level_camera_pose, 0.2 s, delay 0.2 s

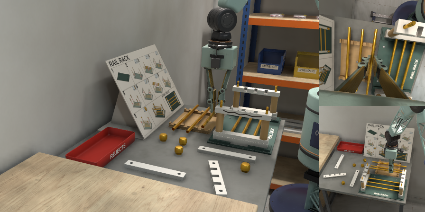R 236 453 1332, 2 100 0, 92 -1 -39, 10. Base. Camera 1316, 1 32 95, 100 -3 0
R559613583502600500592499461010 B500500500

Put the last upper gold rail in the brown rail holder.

R559621583500600500592500461000
